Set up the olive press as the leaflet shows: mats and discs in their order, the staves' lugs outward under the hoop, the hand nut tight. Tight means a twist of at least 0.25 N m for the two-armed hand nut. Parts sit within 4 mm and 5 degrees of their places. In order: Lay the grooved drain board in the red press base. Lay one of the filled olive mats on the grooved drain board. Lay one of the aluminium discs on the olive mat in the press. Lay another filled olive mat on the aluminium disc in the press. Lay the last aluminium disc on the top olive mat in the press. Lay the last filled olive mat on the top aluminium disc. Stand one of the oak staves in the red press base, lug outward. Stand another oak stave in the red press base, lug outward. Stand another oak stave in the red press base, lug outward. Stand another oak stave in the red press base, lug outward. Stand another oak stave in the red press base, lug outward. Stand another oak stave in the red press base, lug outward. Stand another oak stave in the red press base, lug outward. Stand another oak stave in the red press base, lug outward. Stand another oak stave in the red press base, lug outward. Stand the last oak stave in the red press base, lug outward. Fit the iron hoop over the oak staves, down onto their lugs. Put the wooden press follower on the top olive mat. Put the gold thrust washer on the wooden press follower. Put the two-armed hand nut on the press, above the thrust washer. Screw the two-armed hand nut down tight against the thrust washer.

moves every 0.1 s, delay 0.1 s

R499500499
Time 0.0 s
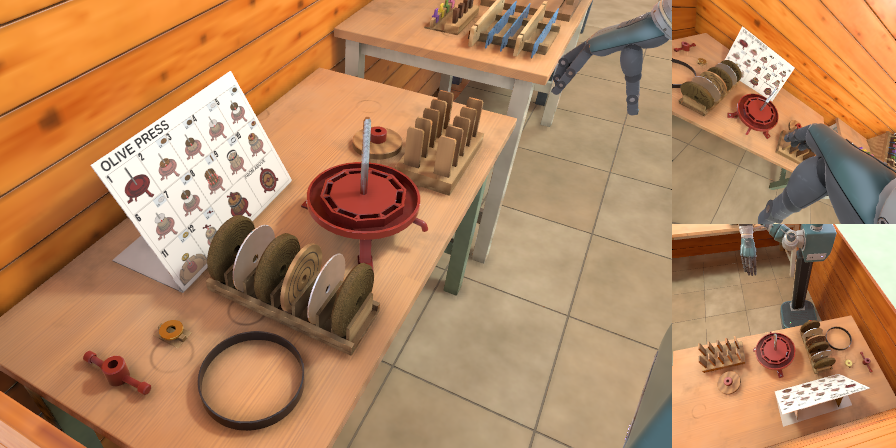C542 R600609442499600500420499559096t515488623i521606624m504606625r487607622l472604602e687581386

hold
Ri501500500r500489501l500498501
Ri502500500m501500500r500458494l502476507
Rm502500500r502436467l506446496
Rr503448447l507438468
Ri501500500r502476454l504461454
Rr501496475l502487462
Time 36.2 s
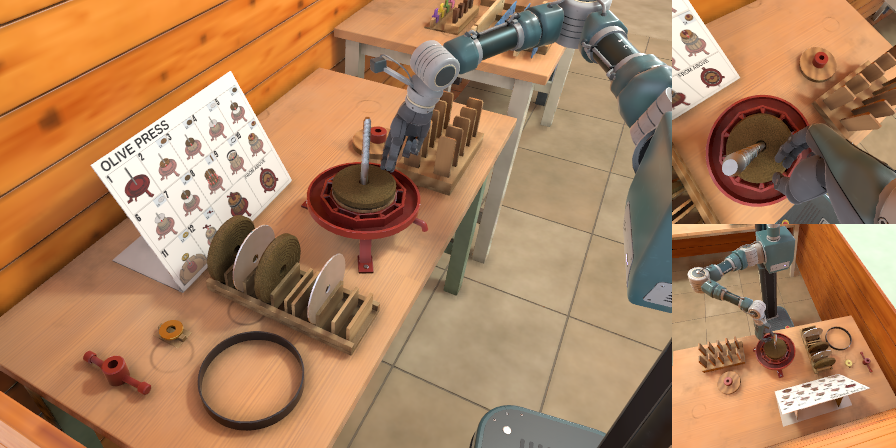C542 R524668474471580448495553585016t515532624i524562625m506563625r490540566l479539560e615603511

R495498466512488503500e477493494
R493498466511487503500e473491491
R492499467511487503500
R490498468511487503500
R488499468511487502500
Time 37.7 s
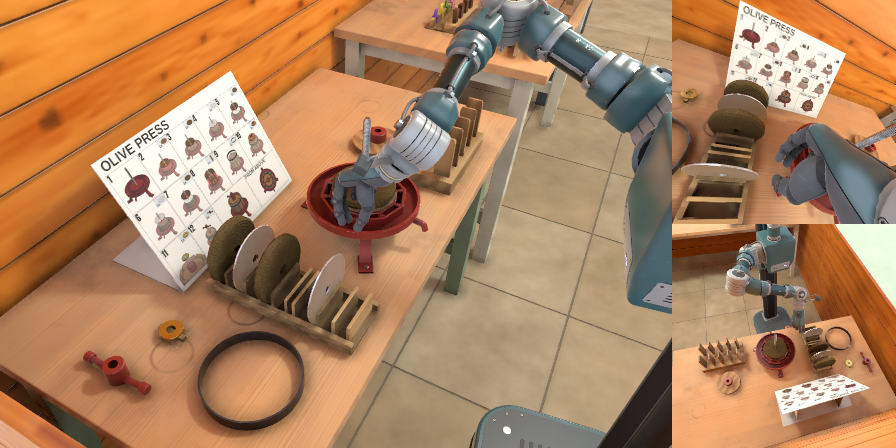C542 R502667429493599486429505570017t515531624i523563625m506563625r490540566l478539559e569590484

R484499470508485498500
R485500470508486498500
R486501473507487498500
R488502476506488498500
R492502482505491498500
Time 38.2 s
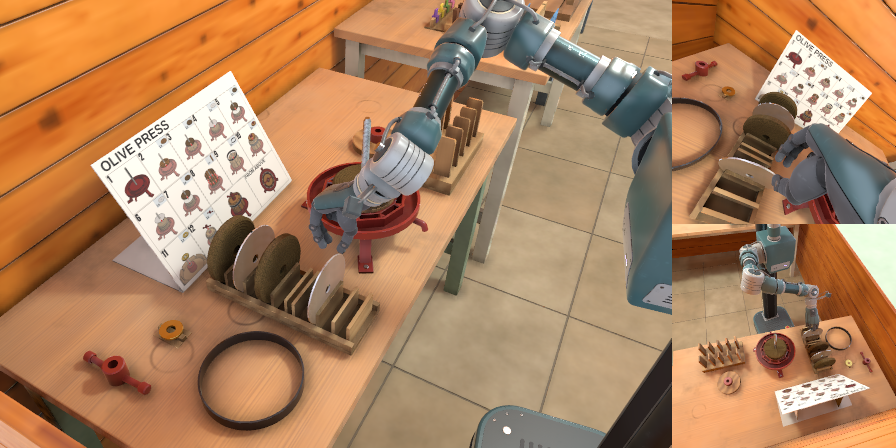C542 R495667417499600497415501553017t515531624i523563625m506563625r490540566l478539559e560590471

R496502488503494499500
hold
R500500498
hold
hold
R500502499e499499497
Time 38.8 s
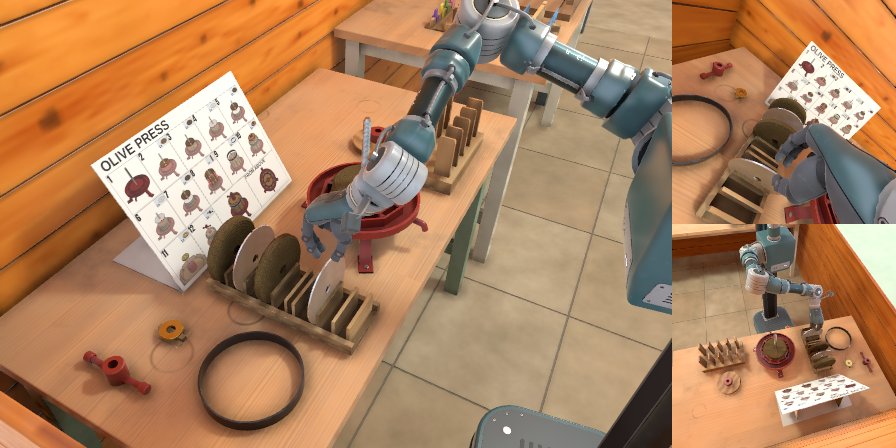C542 R493668415500600500413500549017t515531624i523563625m506563625r490540566l478539559e558590468

R501505499
R501510499
R501516500
R500519500
R500519499
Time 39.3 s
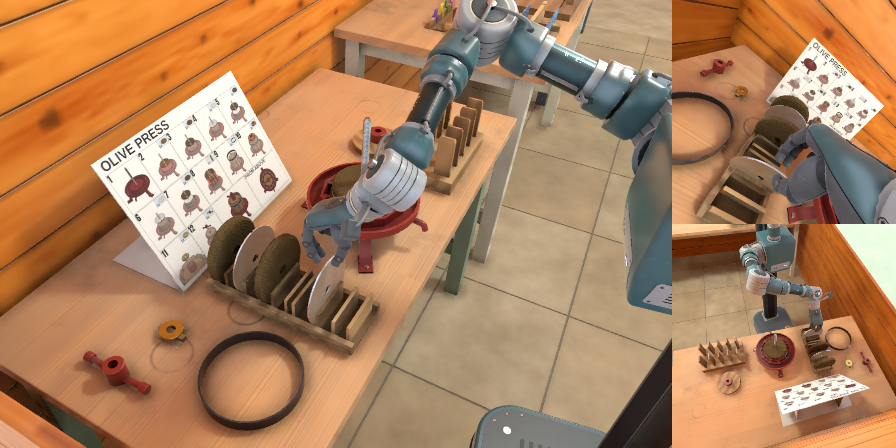C542 R493673415500600500413500549017t515531624i523563625m506563625r490540566l478539559e557593468

R501515498
R501510498
R501504499
hold
R501500499
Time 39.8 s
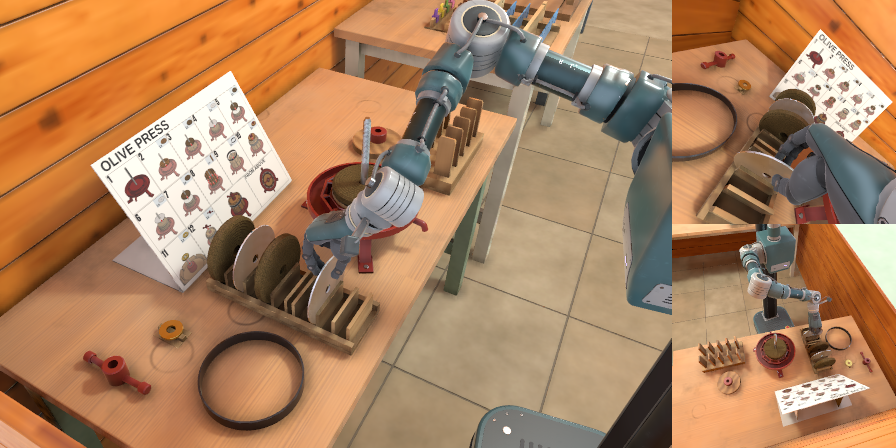C542 R493679415500600500413500549017t515531624i523563625m506563625r490540566l478539559e556597467

Rt500502500i500497500m500497500
Rt500504500i500495500m500495500
Rt500504500i500495500
Rt500504500i500494500m500495500
Rt500504500i500494500m500495500
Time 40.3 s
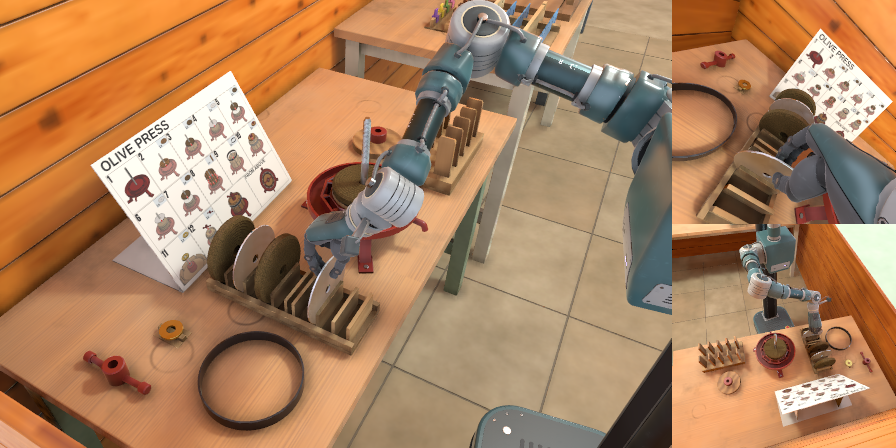C542 R493679415500600500413500549006t515535624i524556626m506557625r490540566l478539559e556597467

Ri500494500m500495500
Rt500504500i500495500m500495500
Rt500504500i500499499m500496500
Rt501505498i499496498m500498498
Rt502514494i498492496m499494496r500500497l501500498
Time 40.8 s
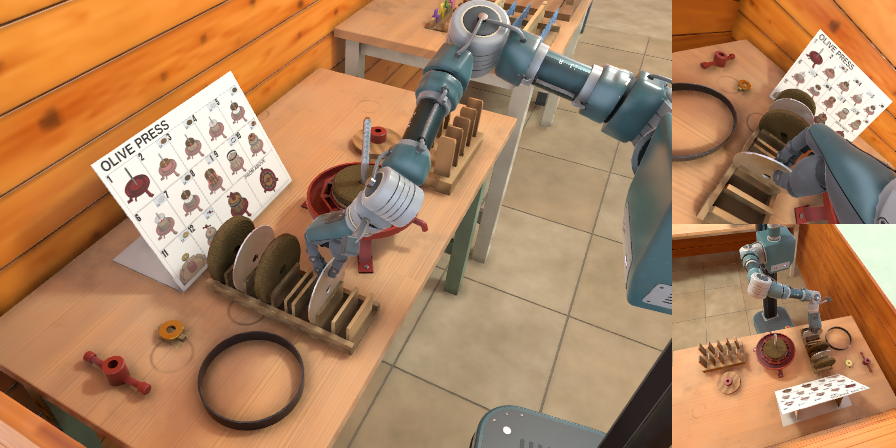C542 R493679415500600500413500549000t515538624i524553625m507553625r490540566l478539559e556597467

Rt503523490i497488495m499490494
Rt503524490i497487495m499489494r500500497l501500497
Rr500500497
Rr500500497l500500498
Rr500500497l500500498
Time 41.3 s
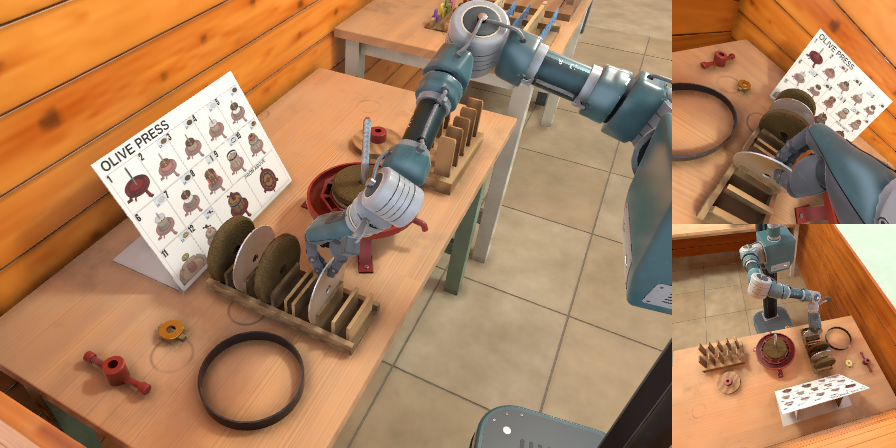C542 R493679415500600500413500549000t516539624i525552626m507552625r490540561l479540555e556597467

Rr500500497l500501498
hold
R501498499r500501497l500501498
R501494499
R500487499e502491499
R500476500500501500500i495487494r500501499l500501498e504485500
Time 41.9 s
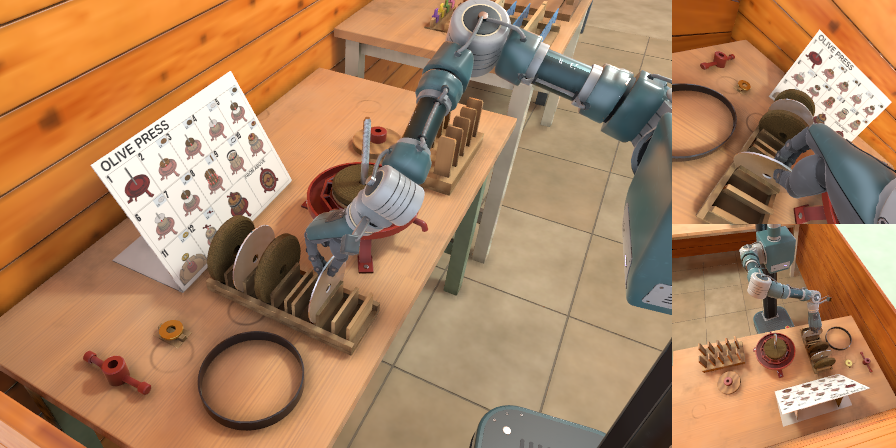C542 R493676415500600500413500549000t516539624i525552626m507552625r490541557l478541552e556595467

R501466501e508482505
R503464505497503501500e511483510
R505467509495506502500r499501499
R507474514492508503500
R508481519491510504500
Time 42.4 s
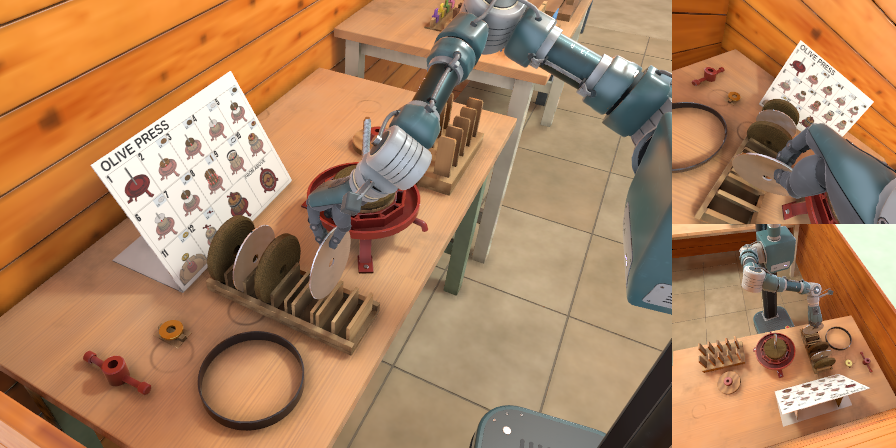C542 R495661419497600493417501555000t515539624i523552625m507552625r490542556l478542551e563587473

R509485522489512504500
R510486522489512504500
R510487521488512503500e523500526
R510487521488512503500
R510488521488512502500
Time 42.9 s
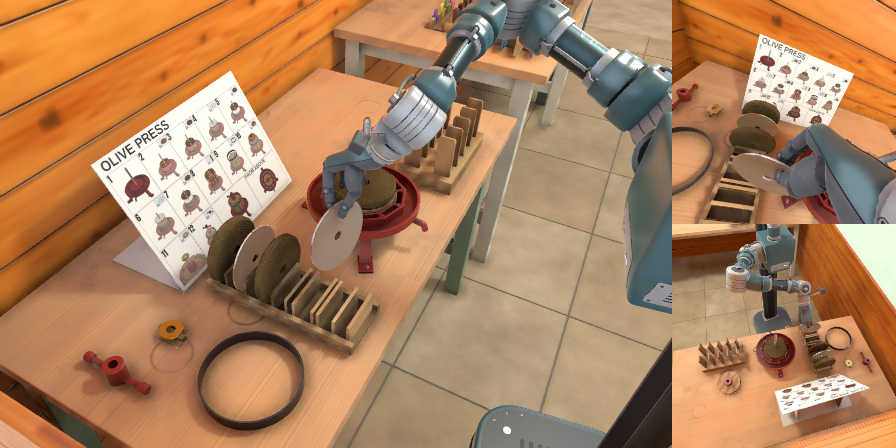C542 R499653430486596474430509571000t515539624i523552625m507552625r490542556l478542551e574587487

R510488521488512502500
R509488521487511502500
R509488521487511501500
R509488521487511500500e528506521
R510488521486511500500e528505518
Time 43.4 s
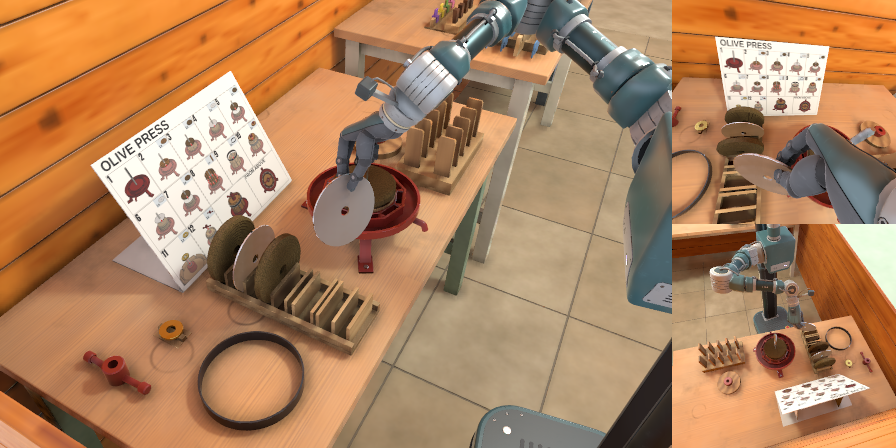C542 R504646442475586455447527580000t515539624i523552625m507552625r490542556l478542551e588590499

R510487521486510500500
R510487521486510500500
R510488521486509499500
R509488521486509499500
R509488521485509498500
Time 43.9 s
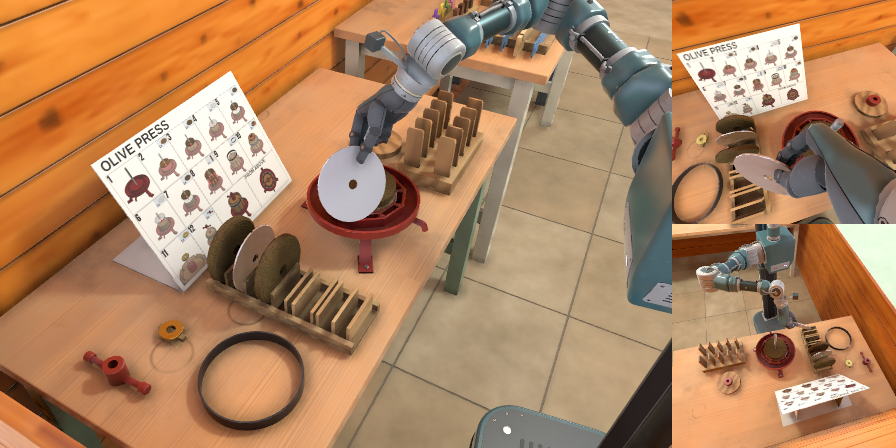C542 R509640453466572439461548579000t515539624i523552625m507552625r490542556l478542551e603594507

R509487521485509498500
R510488521485508498500
R509488521485507498500
R509489522485507497500t503523490i498488495m498490495r500501500e523507506
R508490522485507496500e521506505
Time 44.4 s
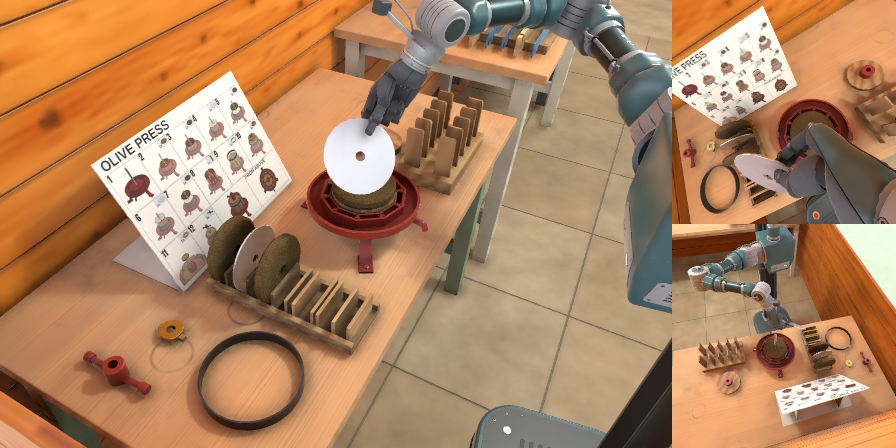C542 R513633464459555427475570567000t515539624i524552625m506552625r490543556l478542551e615599511

R508491521484506496500e518507504
R508493521484506496500
R507495522484506497500
R506497522484505496500
R505500521484504496500
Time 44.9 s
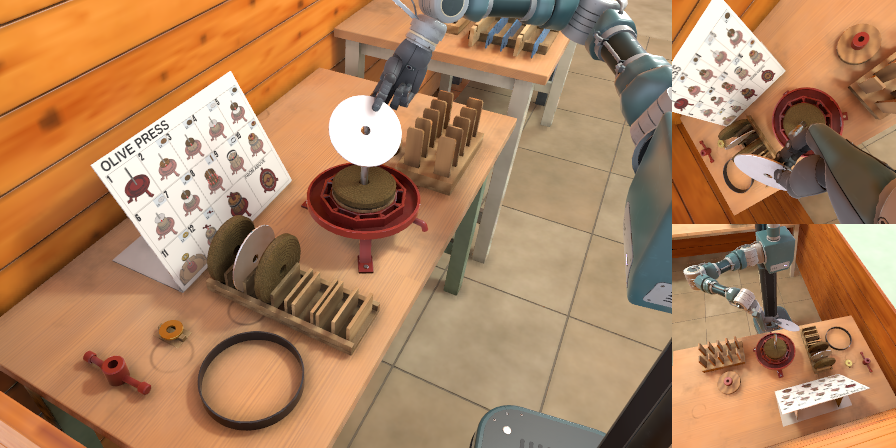C542 R516630475455537419485586548000t515539624i525551625m506552625r490543556l478542551e624603513

R504501521484504496500
R504504521484504496500
R504506520484503495500
R504508520483502495500
R503508519483502495500
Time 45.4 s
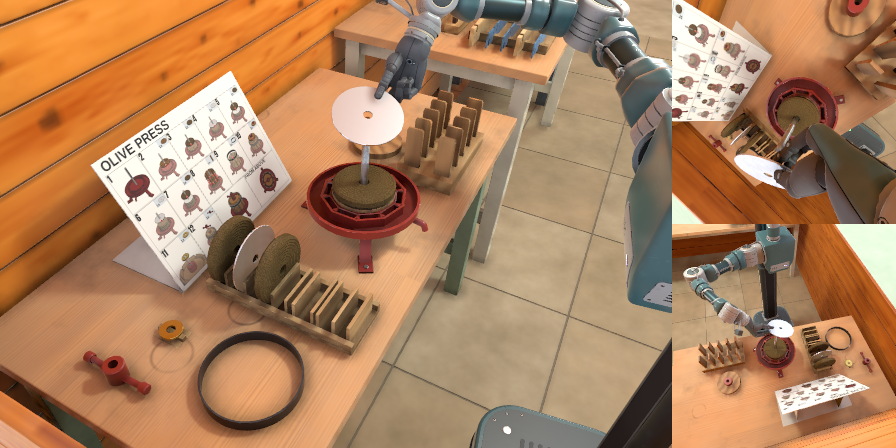C542 R518632486452515414494598521000t515539624i525551625m506552625r490543556l478542551e626608513

R502509517485501496500
R502507514488501497500
R502505509491500498500
R501503505494500498500
hold
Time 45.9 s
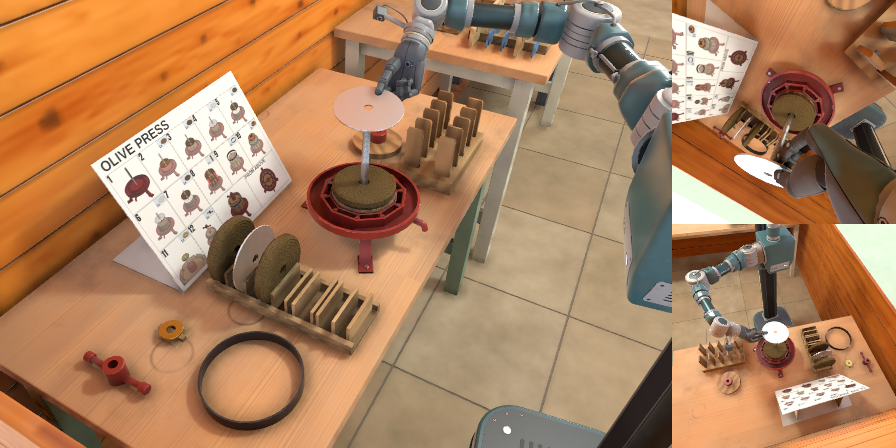C542 R519635493451500413500600500000t515539624i525551625m506552625r490543556l478542551e624611513

hold
hold
hold
R501503499498500500500
R501507499496500500500
R501512499493500500500
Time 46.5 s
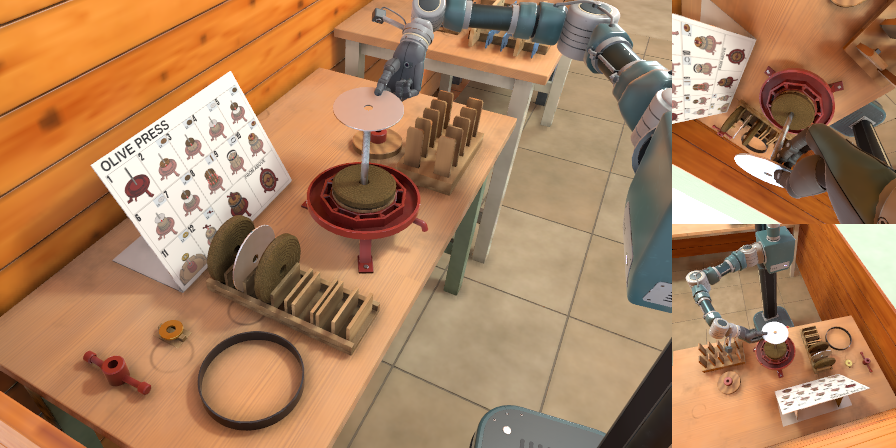C542 R519636493451499413500600498000t515539624i525551625m506552625r490543556l478542551e623612513

R500516498492501501500
R501521498494500500500e497507500
R501525498498500499500e496505501
R501532498502500498500e495507499
R501539498504500498500e496509499
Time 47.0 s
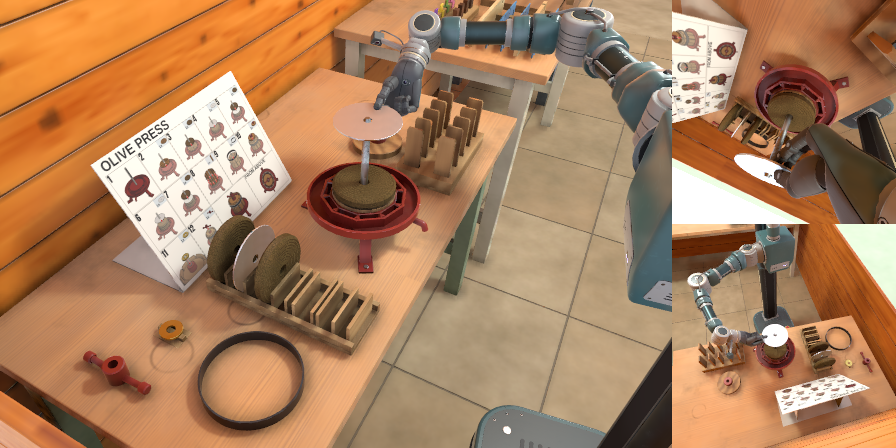C542 R519649493451492413501600490000t515539624i525551625m506552625r490543556l478542551e622615513

R501544498505500498500e493509499
R501546498506500497500t502518492i497491496m500492496e493509498
R501542498508500496500t501506498i499497499m500497499e491507499
R502533499510500496500t500499500i500501500m500501500
R502519499513500495500t500499500i500502500
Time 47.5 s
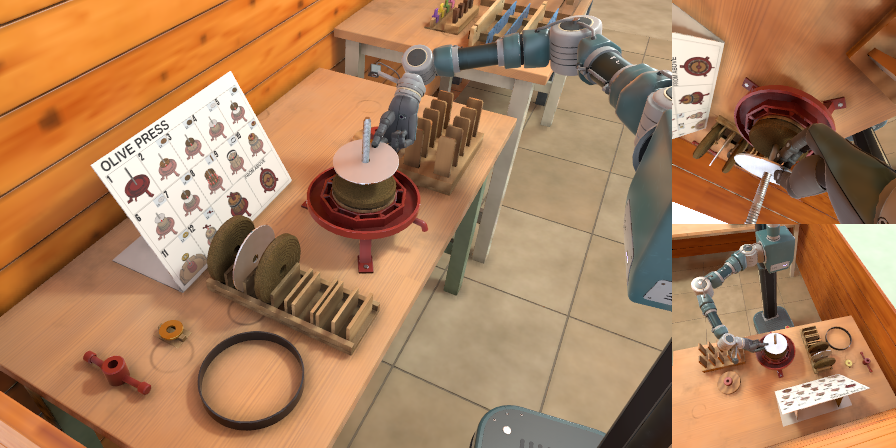C542 R519670493451504413506600501000t515538624i525551625m506553625r490543556l478542551e618619513

R502507499515500494500t500499500i500502500m499502500
R502503499517499493500t500499500i500502500m500505501
R501501499518499493500t500498499i500503500m500507501
R503499501517499493500m500509501
R505498505516500493500m500509502
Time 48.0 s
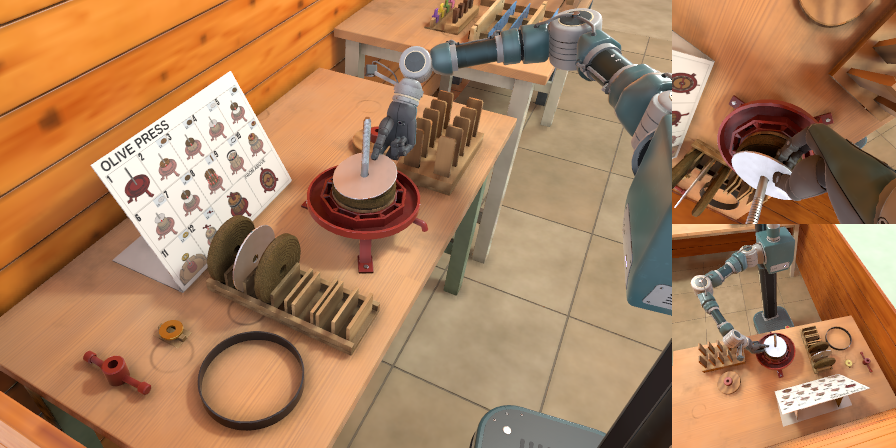C542 R519674493454533418517594528004t515535624i525555625m506552623r490543556l478542551e617614513

R507498511513500494500t500501500m500508502
R509499514510500495500m500506502
R508498513507500497500m500499500
R506498508505500498500t500501500m500497499
R504498503i500502500r500500503l500499501
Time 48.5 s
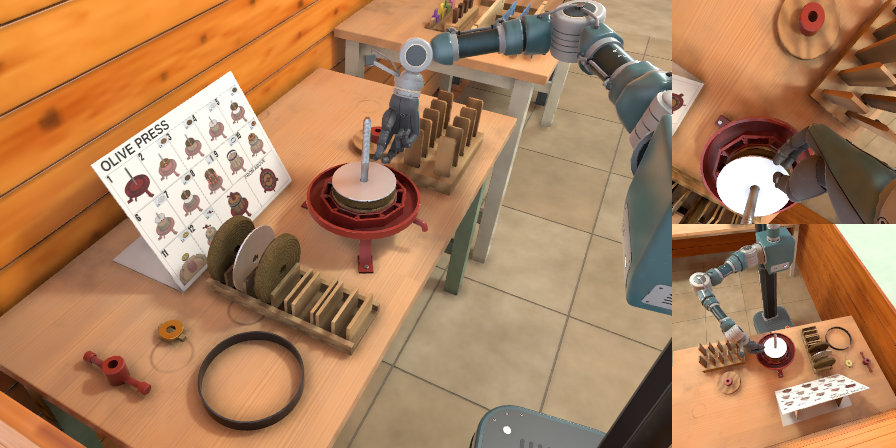C542 R523674500458552426525585546007t515535624i525556626m506560625r490543556l478542551e618611513

R502499500t500500501m501499500r500500504l501498505
Ri499502500r500499504l500499504
Rr500498506l500499503
R500498499r500497504l501498503
R501494501502500499500r500498503l501498503
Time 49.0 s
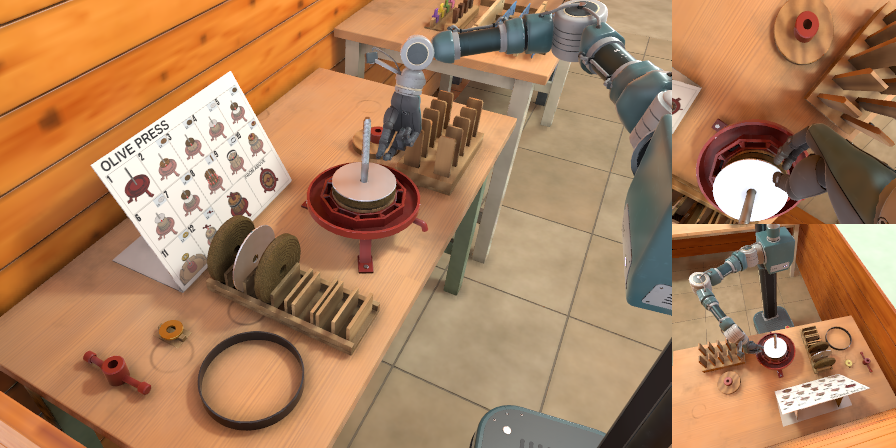C542 R523674501458553426526585546008t515535625i524558625m507559625r490541563l478539556e619611513

R502489503504500498500t500498500i500502500m500502500r500500502
R499483502507498498500t500492500i500508500m500508500r500500502l500500502
R495479500510497499500t500487500i500513500m500513500
R487478496512495501500t500488500
R480480491513492503500i500507500m500507500l500501501
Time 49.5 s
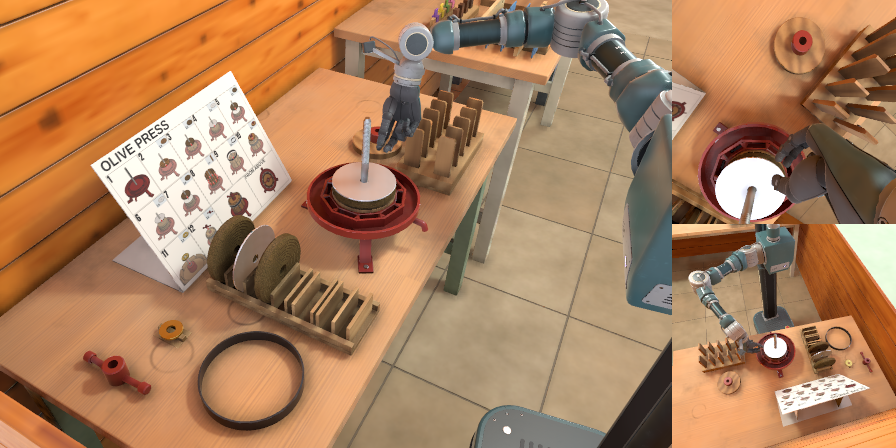C542 R522667502461562432526578556026t515526625i524568625m507568625r490540566l478538559e616607512

R474482486513491504500
R471484483513490505500
R470486482513489505500
R471486482513489505500e475487490
R472487481512489505500e476487489
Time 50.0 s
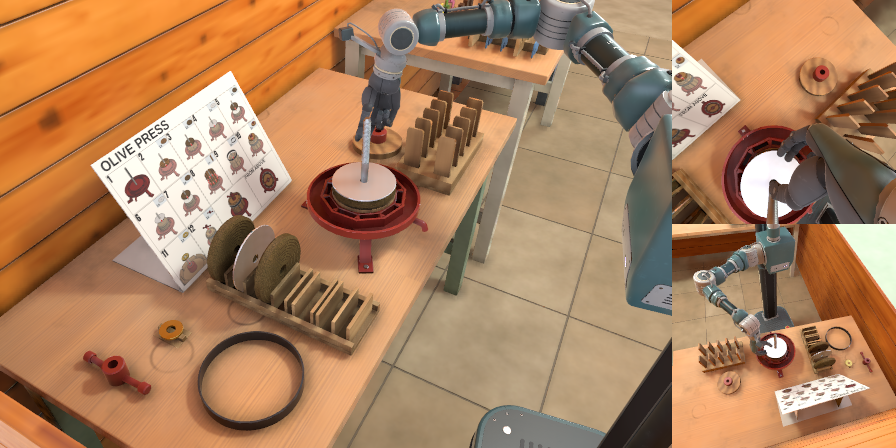C542 R507659495469576442507562578036t515521625i524572625m507572625r490540566l478539560e603601508

R474488480512488505500
R476491478512488504500
R477493476512488504500
R479496474512487504500
R481498472511487503500
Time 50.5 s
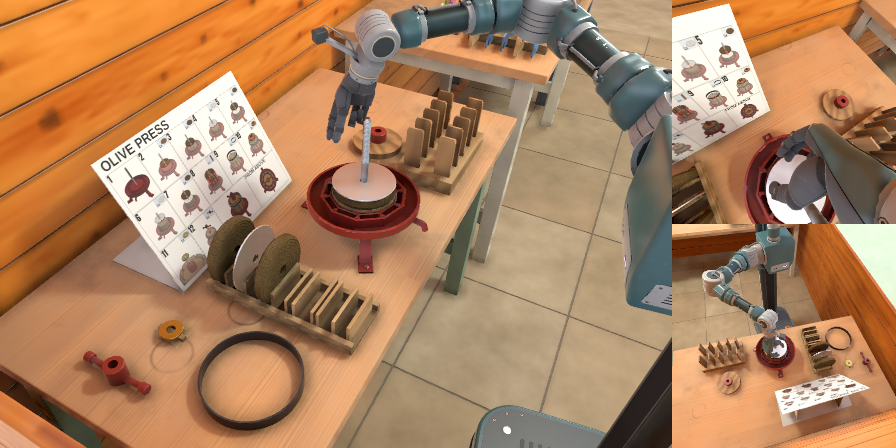C542 R495655486474584453487546588036t515521625i524572625m507572625r490540566l478539560e591596502

R483500471511487503500e479493486
R484501470511487503500
R486503468511487502500
R488506467510486501500
R489507466510486501500
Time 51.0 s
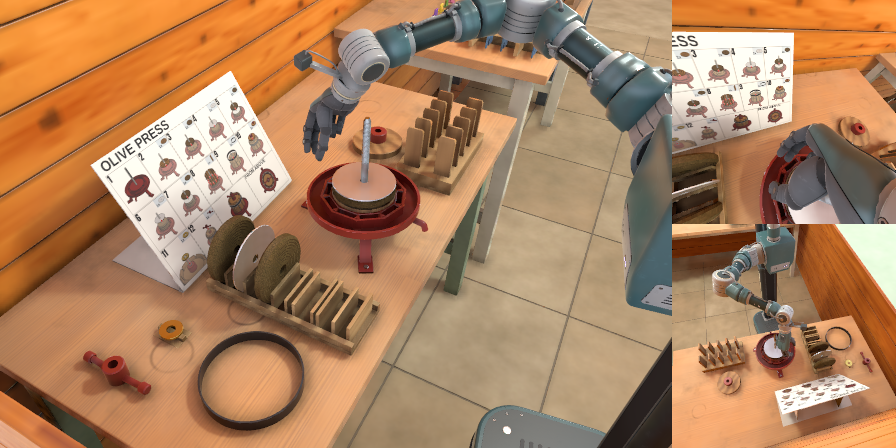C542 R486656471481592465464527589036t515521625i524572625m507572625r490540566l478539560e580594495

R489508466510486501500e480497482
R489508465510486501500
R490508465510486500500
R490508466510485500500
R489507466509485499500
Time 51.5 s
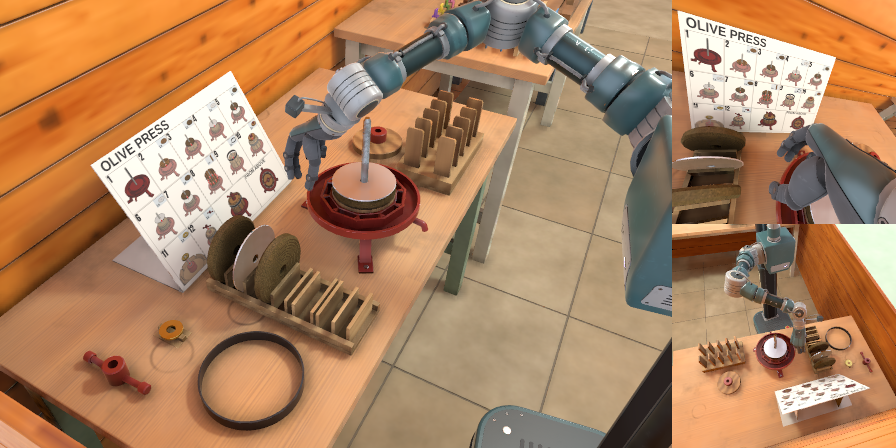C542 R480661454488597478441511580036t515521625i524572625m507572625r490540566l478539560e570593485

R489507466509485499500e480500476
R489507466509485499500e480501475
R488506467508485498500e481503475
R488506468508486497500e482504474
R489506470507487498500e484505476
